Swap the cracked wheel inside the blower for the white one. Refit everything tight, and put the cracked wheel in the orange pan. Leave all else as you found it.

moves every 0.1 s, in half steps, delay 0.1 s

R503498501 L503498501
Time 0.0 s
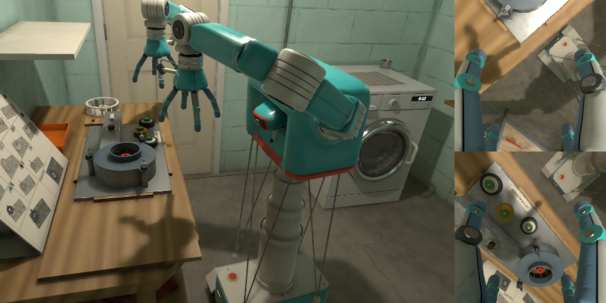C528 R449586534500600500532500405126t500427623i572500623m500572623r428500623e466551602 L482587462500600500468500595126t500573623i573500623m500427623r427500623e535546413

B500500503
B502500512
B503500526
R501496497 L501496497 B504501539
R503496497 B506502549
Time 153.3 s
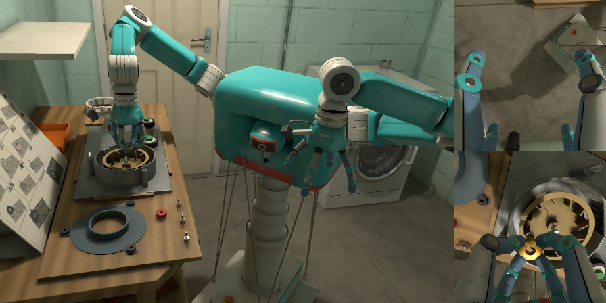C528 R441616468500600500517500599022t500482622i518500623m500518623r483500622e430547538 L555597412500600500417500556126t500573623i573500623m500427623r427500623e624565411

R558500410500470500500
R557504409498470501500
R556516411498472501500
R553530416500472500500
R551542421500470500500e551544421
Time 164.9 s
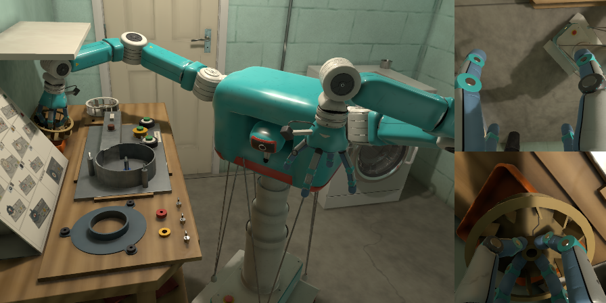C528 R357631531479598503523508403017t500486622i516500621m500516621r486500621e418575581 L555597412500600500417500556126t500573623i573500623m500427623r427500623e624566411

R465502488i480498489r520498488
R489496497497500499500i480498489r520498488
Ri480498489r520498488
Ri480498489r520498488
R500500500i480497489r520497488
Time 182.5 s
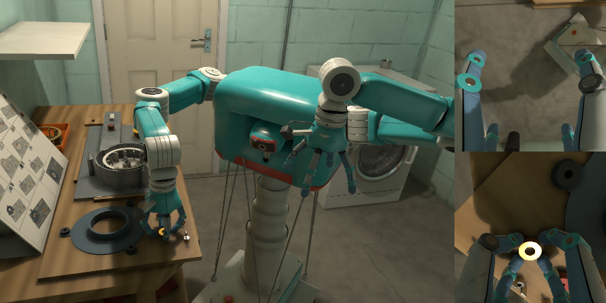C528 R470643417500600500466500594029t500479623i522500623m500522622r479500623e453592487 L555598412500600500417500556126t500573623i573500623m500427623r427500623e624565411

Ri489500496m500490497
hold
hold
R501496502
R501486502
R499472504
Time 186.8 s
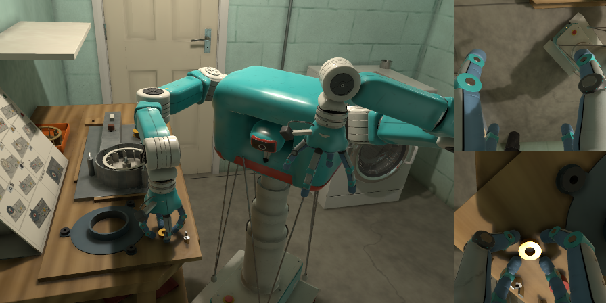C528 R470644417500600500461500592038t500474623i526500623m500526623r475500623e454592487 L555598412500600500417500556126t500573623i573500623m500427623r427500623e624565411

hold
Rt500507500i492500500m500492500r508500500
Rt500511501i488500500m500488500r512500500
Ri489500500m500489500r511500500
Rt500503499i494500498m500494498r506500498
Rt500505496i491500495m500490495r510500495
Ri491500494m500490494r510500494
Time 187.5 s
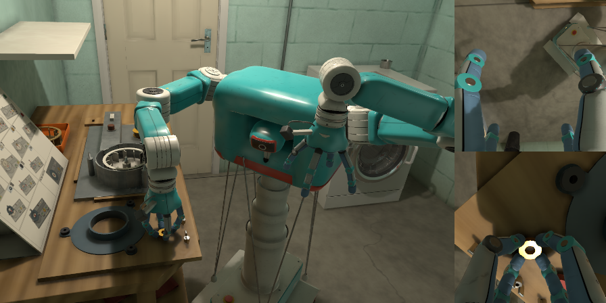C528 R470643417500600500461500592023t500482624i518500624m500519624r481500624e454592487 L555597412500600500417500556126t500573623i573500623m500427623r427500623e624565411

Ri491500496
Rm500492496r509500496
Ri492500497
hold
hold
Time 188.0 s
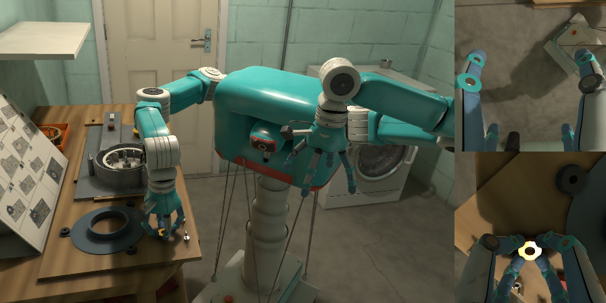C528 R470643417500600500461500592022t500482622i517500623m500518622r482500623e454592487 L555597412500600500417500556126t500573623i573500623m500427623r427500623e624565411

R503486501
R501472504
R495452512
R488440523500498500500
R475434541
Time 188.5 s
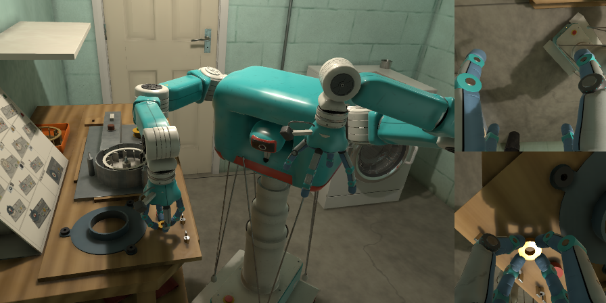C528 R470638418500600500461500592022t500482622i517500623m500518622r482500623e453589488 L555598412500600501417500556126t500573623i573500623m500427623r427500623e624565411

R466436559500496500500
R460440571
R457444576500498500500
R456448579500496500500
R454456582
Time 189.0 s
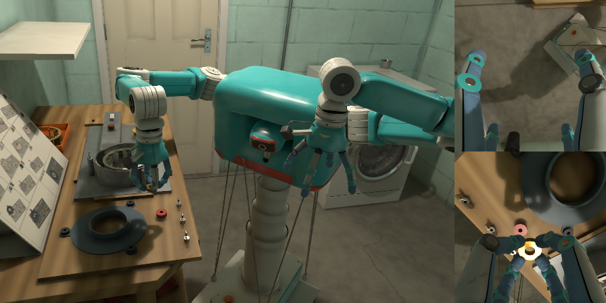C528 R459621436500600499458500591022t500482622i517500623m500518622r482500623e437581500 L555597412500600501417500556126t500573623i573500623m500427623r427500623e624565411

R451468585502498499500
R450482587502496499500
R448490588
R450496587502496499500
R450496587
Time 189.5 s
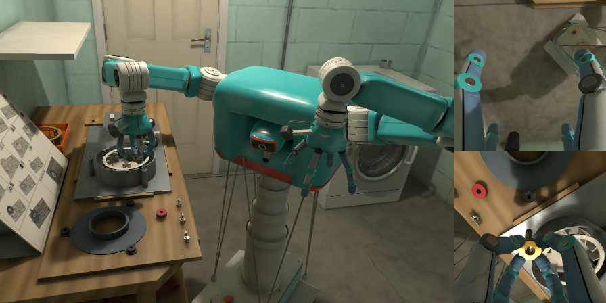C528 R447615457500600500456500590022t500482622i517500623m500518622r482500623e422579522 L555597412500600501417500556126t500573623i573500623m500427623r427500623e624565411

R450500587500498500500
R451512583500498500500
R458528572500496500500
R475544546
R491550519502498499500
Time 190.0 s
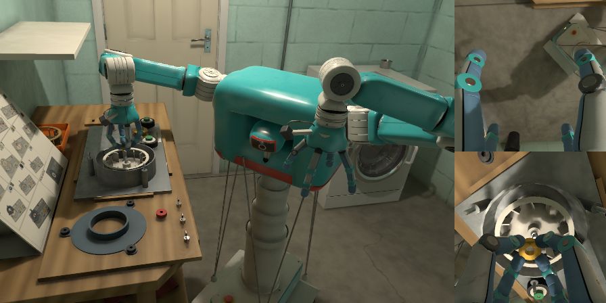C528 R433620480499600499453500588022t500482622i517500623m500518622r482500623e414580546 L555597412500600501417500556126t500573623i573500623m500427623r427500623e624565411

R499532504i492499496r509499496
R502510499i492499496r509499496
Ri492499496r509499496
Ri492499496r509499496
R501498502i492499496r509499496
R501504502i492499496r509499496
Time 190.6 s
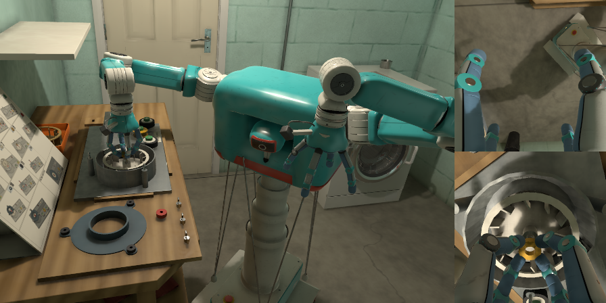C528 R433626481500600500452500588022t500482622i517500622m500518622r482500623e413583549 L555597412500600500417500556126t500573623i573500623m500427623r427500623e624565411

R500510500i492499497r509499496
R502514499i492499497r509499496
R503512501i492498497r509498496
R501506502i492498497r509498496
R501500502i492498496r509498496
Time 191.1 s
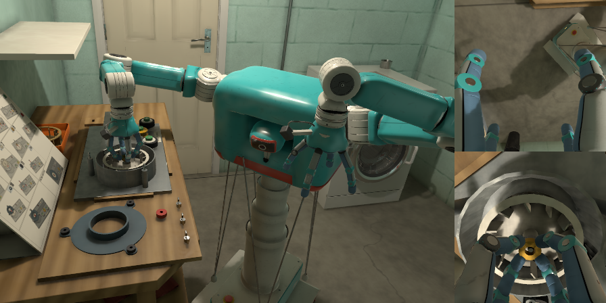C528 R433629481500600500452500588022t500482622i517500622m500518622r482500623e413585549 L555597412500600500417500556126t500573623i573500623m500427623r427500623e624565411

Ri492498496r509498496
Ri492498496r509498496
R501498502i492498497r509498496
R501500502i492498497r509498496
R500502500i492498497r509498496
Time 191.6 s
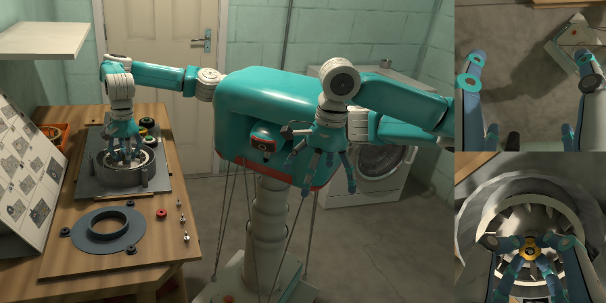C528 R433630481500600500452500588022t500482622i517500622m500518622r482500623e413585549 L555597412500600500417500556126t500573623i573500623m500427623r427500623e624565411

R500504500i492498497r509498496
R501504502497500499500i492498497r509498496
Ri492498497r509498496
R501498502500500500500i492498496r509498496
Ri492498496r509498496
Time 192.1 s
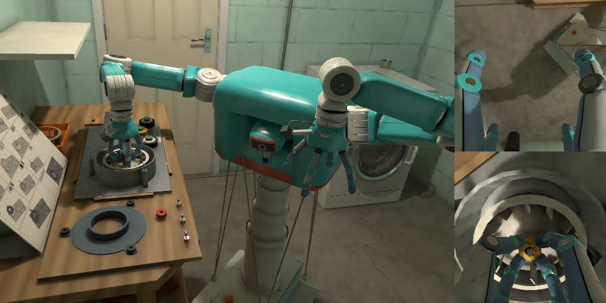C528 R433631481500600499452501588022t500482622i517500623m500518622r482500622e412586550 L555597412500600500417500556126t500573623i573500623m500427623r427500623e624565411

Ri492498496r509498496
Ri492498497r509498496
R501502502i492498497r509498496
R503506501i492498497r509498496
R503506501i492498497r509498496
Ri492498497r509498496
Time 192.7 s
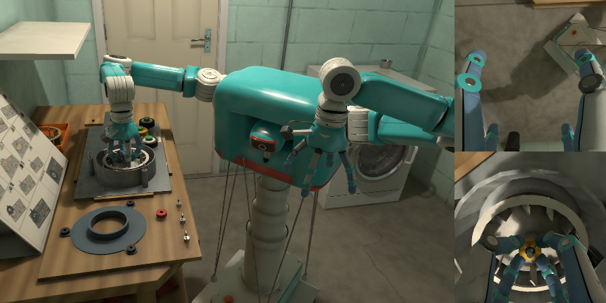C528 R433632481500600500452500588022t500482622i517500622m500518622r482500622e412586549 L555597412500600500417500556126t500573623i573500623m500427623r427500623e624565411

Ri492498497r509498496
Ri492498497r509498496
Rt500504499i494498498m500494498r507498498
Rt500501499i498499499m500498499r502499499
R500498500t500499500i501500500m500501500r499500500
Rt500498500i502500500m500502500r498500500
Rt500497500i503500500m500503500r497500500
Rt500496500i505500500m500504500r496500500
Rt500495500i506500500m500505500r495500500
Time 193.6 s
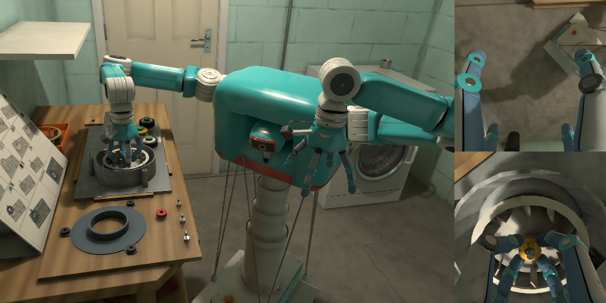C528 R433632481500600500452500588026t500480622i519500623m500520623r480500623e412586549 L555597412500600500417500556126t500573623i573500623m500427623r427500623e624565411

hold
Rm500503500r497500500
Rt500498501
R501494502t500499501
R501472502
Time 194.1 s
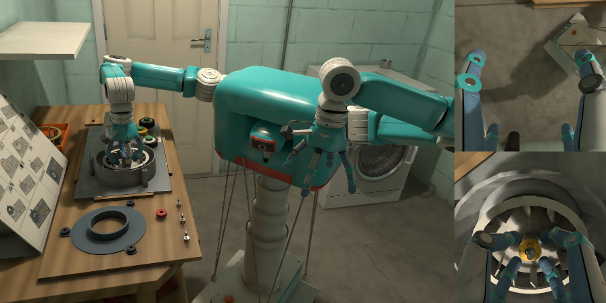C528 R433633481500600500452500588036t500475622i525500623m500525623r475500623e412586549 L555597412500600500417500556126t500573623i573500623m500427623r427500623e624565411

R502446499500494500500
R511426488500468500500
R524420471500442500500
R540444448501432502500
R553472429499430503500e523486415
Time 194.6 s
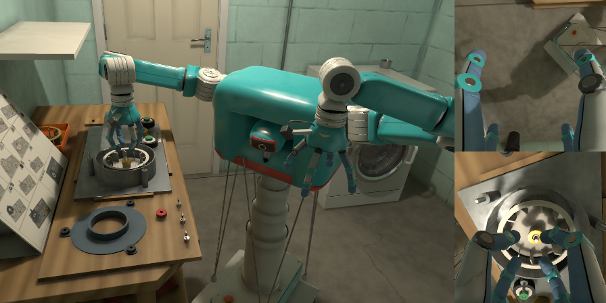C528 R436617476501600500429501570037t500474623i525500623m500525623r475500623e414582544 L555597412500600500417500556126t500573623i573500623m500427623r427500623e624565411

R559492421500430500500e532478414
R562494417500428500500
R562498417498428501500
R560504418498430501500
R556520426498430501500
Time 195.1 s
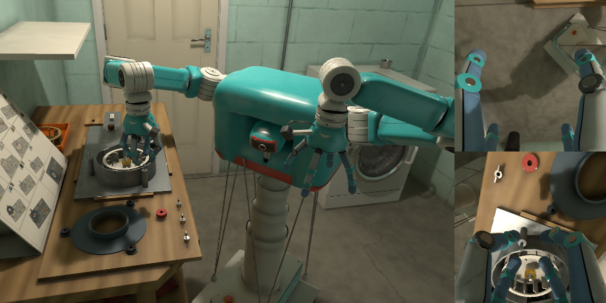C528 R452616454501600500401501511037t500474623i525500623m500525623r475500623e423579520 L555597412500600500417500556126t500573623i573500623m500427623r427500623e624565411

R554538431498428501500
R546558439498430501500
R538568448498432501500
R528564464498440501500
R520552477498454501500
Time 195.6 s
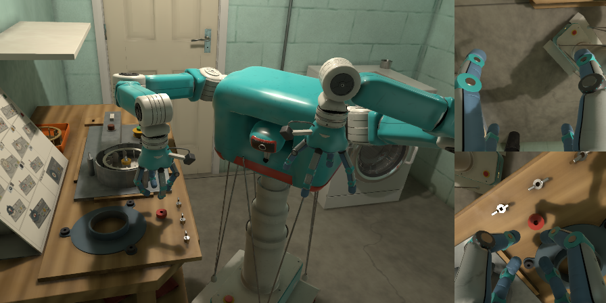C528 R464630436501600500414501449037t500474623i525500623m500525623r475500623e434586502 L555598412500600500417500556126t500573623i573500623m500427623r427500623e624565411

R511528488498474501500
R503508497
hold
hold
R501512502
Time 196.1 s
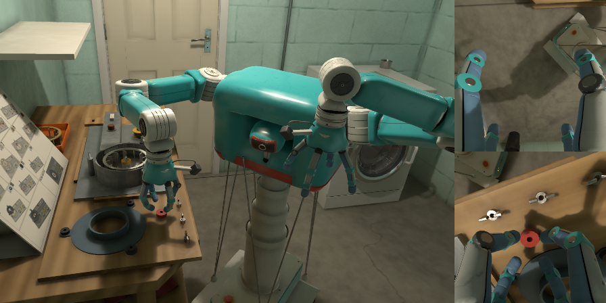C528 R466635434500600499424500436037t500474623i525500623m500525623r475500623e437590499 L555597412500600500417500556126t500573623i573500623m500427623r427500623e624565411

R503528503503500501500
R503532503
R503526501
R501514502
hold
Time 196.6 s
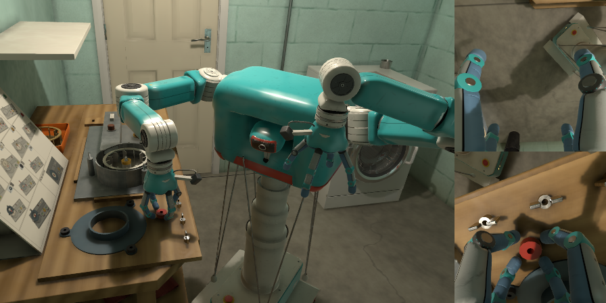C528 R466643434500600501424500436037t500474623i525500623m500525623r475500623e437593499 L555597412500600500417500556126t500573623i573500623m500427623r427500623e624565411

R501498502
hold
hold
hold
Rt500509500i493500501m500493501r508500501
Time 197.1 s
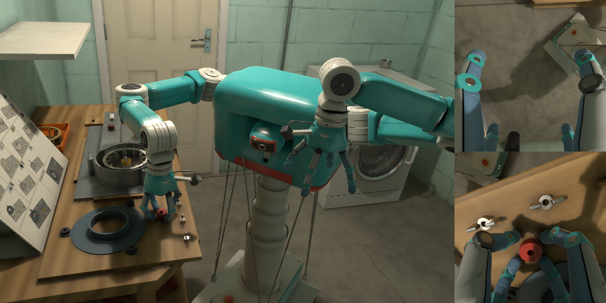C528 R466643434500600501424500436037t500474623i525500623m500525623r475500623e437594499 L555597412500600500417500556126t500573623i573500623m500427623r427500623e624565411

Rt500503500i498500500m500499500r502500500
Rt500507497i491500497m500491497r509500497
Rt500505500i494500500m500495500r506500500
Rt500504500i496500500r504500500
Rt500498501i502500501m500502501r499500501
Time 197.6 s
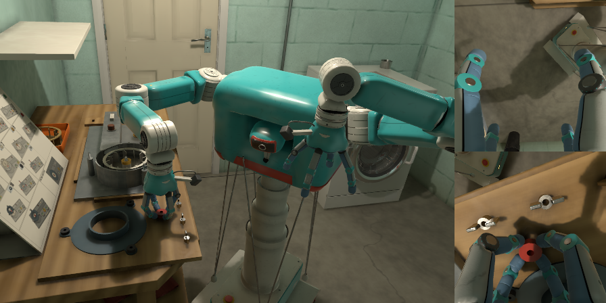C528 R466643434500600501424500436024t500482623i519500623m500519622r482500623e437594499 L555597412500600500417500556126t500573623i573500623m500427623r427500623e624565411

Rt500503497i494500496m500494496r506500496
Rt500508495i486500492m500486492r514500492
Rt500512494i483500491m500483491r517500491
Rt500510495
R503490501m500486493
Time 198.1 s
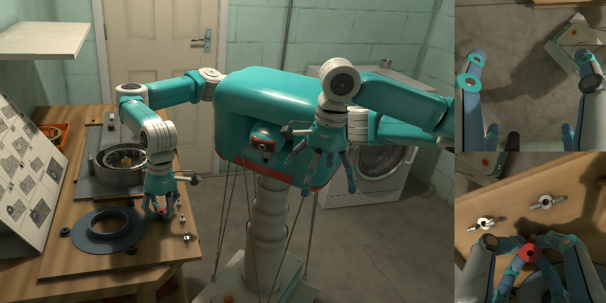C528 R466643434500600501424500436021t500483622i517500621m500517621r483500621e437594499 L555597412500600500417500556126t500573623i573500623m500427623r427500623e624565411

R501480502
R497464505498496501500
R494448508498490501500
R489432518500482500500
R481420531502474499500
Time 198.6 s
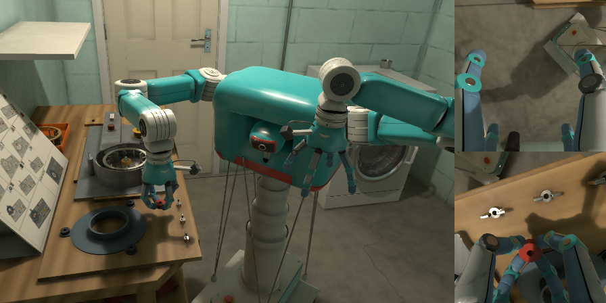C528 R465634435500600500427500432021t500483622i517500621m500517621r483500621e436590500 L555597412500600500417500556126t500573623i573500623m500427623r427500623e624565411

R468418546500470500500
R463424556500468500500e466450551
R455444564500468500500e460456561
R450464573500470500500e455474571
R446484580502470499500
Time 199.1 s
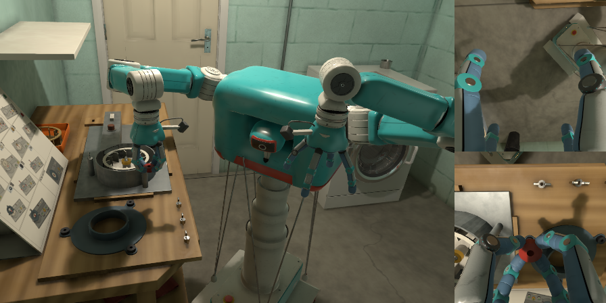C528 R455616449500600499449499414021t500483622i517500621m500517621r483500621e428579512 L555597412500600501417500556126t500573623i573500623m500427623r427500623e624565411

R442494583502468499500
R444496583500468500500
R444496581501470502500
R445504578501470502500
R448516575502470499500
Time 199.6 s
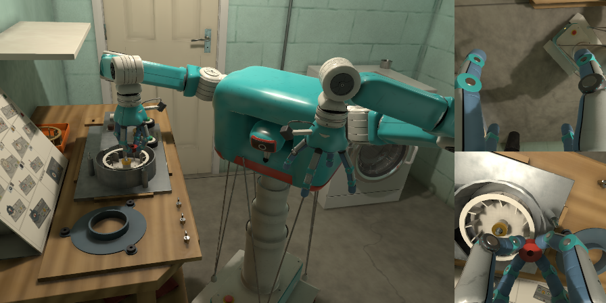C528 R440615471499600500476499403021t500483622i517500621m500517621r483500621e417579534 L555597412500600501417500556126t500573623i573500623m500427623r427500623e624565411

R461532556502474499500
R482546529500482500500
R496540508500490500500
R501518502
hold
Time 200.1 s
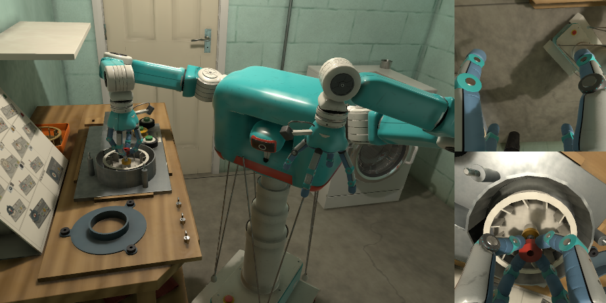C528 R433625481500600500494500400021t500483622i517500621m500517621r483500621e413583549 L555598412500600501417500556126t500573623i573500623m500427623r427500623e624565411

hold
hold
R500504500
R499512498
R500514500
R501512502
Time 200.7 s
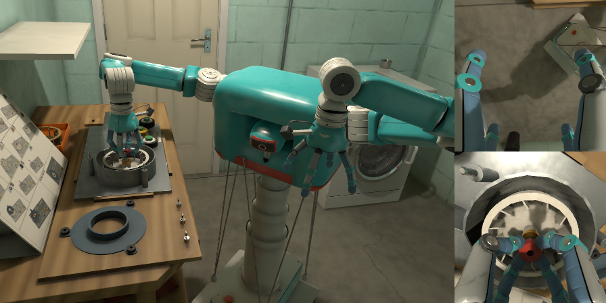C528 R433626481500600500494500400021t500483622i517500621m500517621r483500621e413584549 L555597412500600500417500556126t500573623i573500623m500427623r427500623e624565411

R501508502
hold
hold
hold
R503500501500546500500e501494502
R503500501500594500500
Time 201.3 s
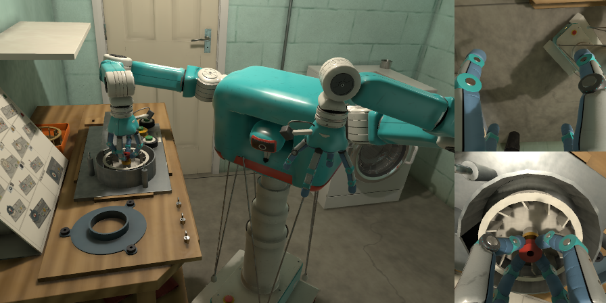C528 R433628481500600500494500400021t500483621i517500621m500517621r483500621e412585549 L555597412500600500417500556126t500573623i573500623m500427623r427500623e624565411

R502500499499612498500
R500500500499614498500
R501500502500614500500e503486501
R500500500500614500500
R500500500499616498500
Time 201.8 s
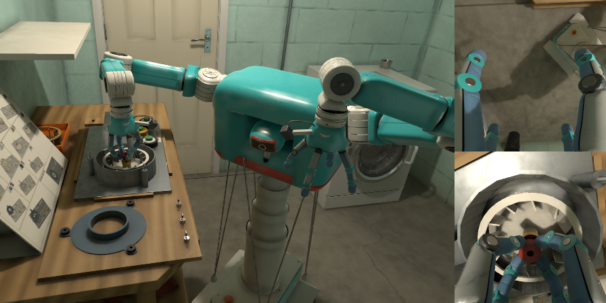C528 R433628481500600500415500448021t500483621i517500621m500517621r483500621e413583549 L555597412500600500417500556126t500573623i573500623m500427623r427500623e624565411

R501500502499614498500
R500500500500614500500
R500500500500614500500
R501500502500614500500e503488501
R501500502500616500500
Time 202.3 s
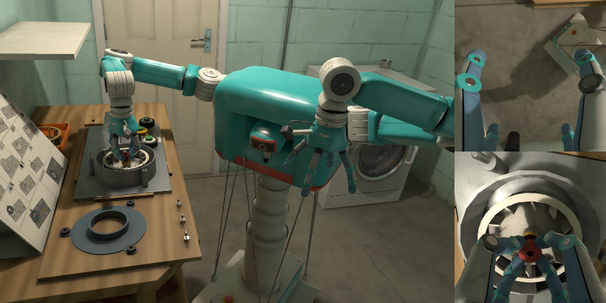C528 R433628481500600500413500549021t500483621i517500621m500517621r483500621e413581550 L555597412500600500417500556126t500573623i573500623m500427623r427500623e624565411

R500500500500616500500
R501500502500614500500
R501500502500614500500
R501500502500614500500
R501500502500614500500e503488501
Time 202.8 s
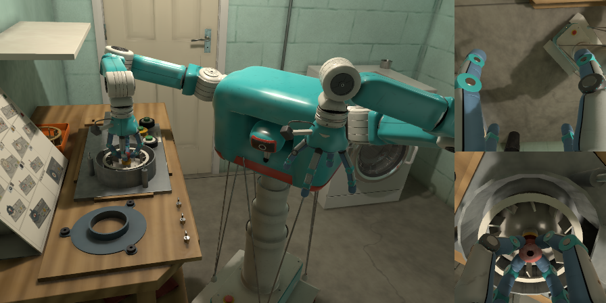C528 R433628481500600500500500600021t500483621i517500621m500517621r483500621e414579550 L555597412500600500417500556126t500573623i573500623m500427623r427500623e624565411

R501500502500614500500
R501500502500614500500
R501500502499614498500
R501500502499614498500
R501500502502614499500
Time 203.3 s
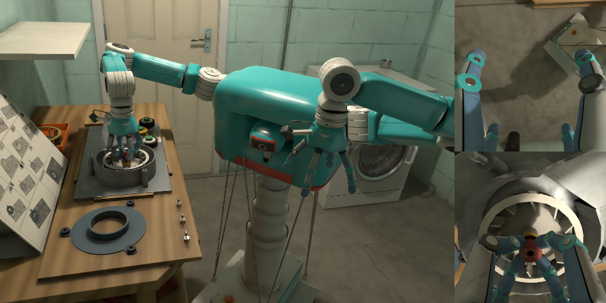C528 R433629481500600500587500550021t500483621i517500621m500517621r483500621e414577550 L555597412500600500417500556126t500573623i573500623m500427623r427500623e624565411

R501500502502614499500e504486499
R501500502500614500500
R501500502500614500500
R501500502500606500500
R501500502500568500500
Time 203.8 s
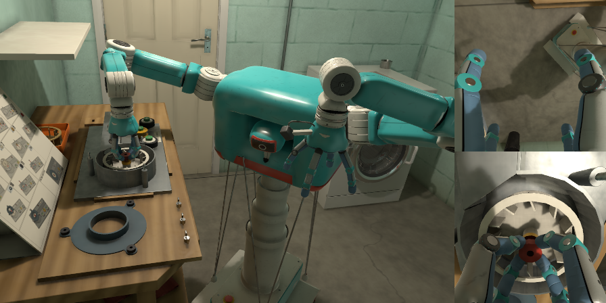C528 R433629481500600500586500449021t500483621i517500621m500517621r483500621e415574550 L555597412500600500417500556126t500573623i573500623m500427623r427500623e624565411

hold
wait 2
Rt500505498i492500497m500493497r508500497
R501500502500498500500t500500499i499500500m500499500r501500500
R501500502500488500500t500498500i501500500m500501500r499500500
R501500502500474500500t500497500i503500500m500503500r497500500
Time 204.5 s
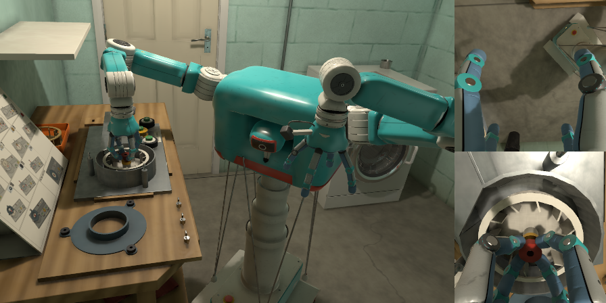C528 R433629481500600500567500426022t500482622i518500622m500518621r483500622e415574550 L555597412500600500417500556126t500573623i573500623m500427623r427500623e624565411

R501500502500436500500t500497500i504500500m500504500r497500500
R501498502500400500500i503500500r497500500
R501498502500384500500e499504498
R500496500500380500500t500499500
R502496499500380500500t500498500i502500500m500501500r498500500
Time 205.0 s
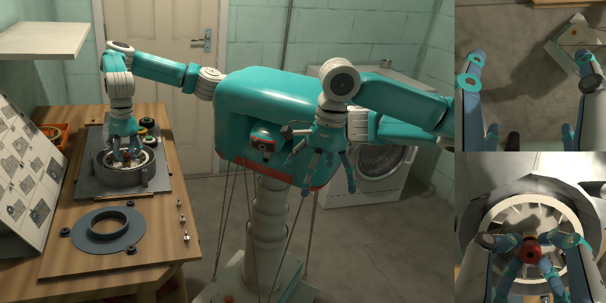C528 R433629481500600500599500484030t500479621i522500622m500522622r479500622e414575550 L555597412500600500417500556126t500573623i573500623m500427623r427500623e624565411

R501498502500380500500t500497501i503500501m500502501r497500501
R501498502500380500500m500503501r497500501
R501496502498380501500t500497501r497500501
R503496501498380501500t500498501i502500501e499504503
R501498502500380500500
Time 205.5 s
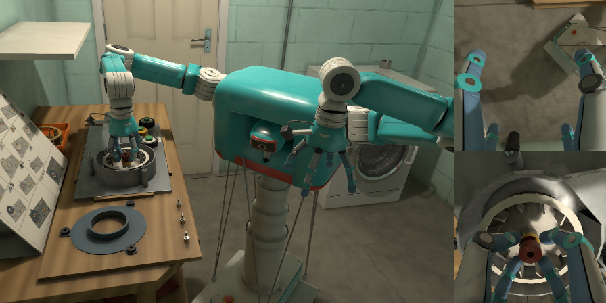C528 R433629481500600500557500582035t500476622i524500623m500524623r476500623e414578550 L555597412500600500417500556126t500573623i573500623m500427623r427500623e624565411

R501498502500380500500
R501498502500380500500
R501496502498380501500
R502496499498380501500e500500500
R502498499501380502500
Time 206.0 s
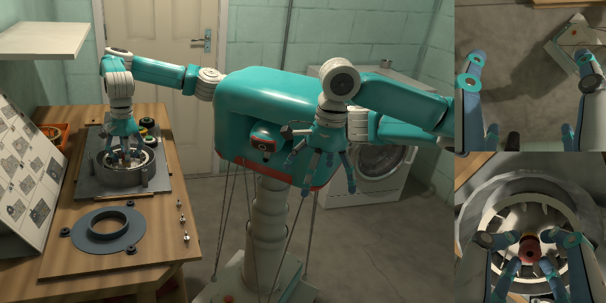C528 R433629481500600500451500587037t500474623i526500623m500525623r475500623e413580550 L555597412500600500417500556126t500573623i573500623m500427623r427500623e624565411

R503496501501380502500
R501498502500380500500
R501496502500378500500
R501498502500380500500
R501498502500380500500
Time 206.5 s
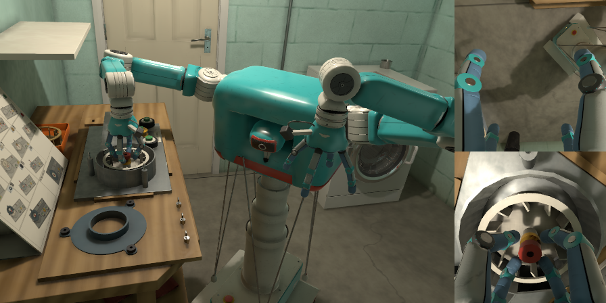C528 R433629481500600500400500504037t500474623i526500623m500525623r475500623e413582549 L555597412500600500417500556126t500573623i573500623m500427623r427500623e624565411

R501498502500380500500e499504503
R501496502500380500500
R500496500500380500500
R500498500500388500500
R501498502500430500500
